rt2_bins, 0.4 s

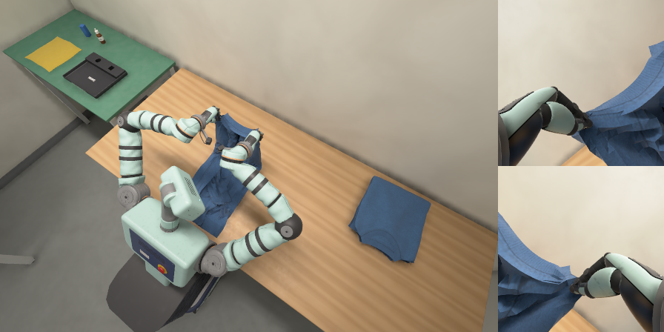R 616 -98 276, 49 0 -87, 87 -6 49, 0, tips 11 40 104, 17 36 103, 3 46 108. L 617 94 276, 49 -1 -87, -87 -6 -49, 0, tips 10 -40 103, 17 -34 102, 2 -46 108. Base. Camera 189 -335 1048, 36 23 -90, 55 -83 1

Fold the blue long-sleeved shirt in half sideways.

0 90 127 134 124 121 135 255 128 128 128 128 128 128 128 128 128 89 128 133 133 120 122 255 128 128 128 128 128 128 128 128 128 128 128 128
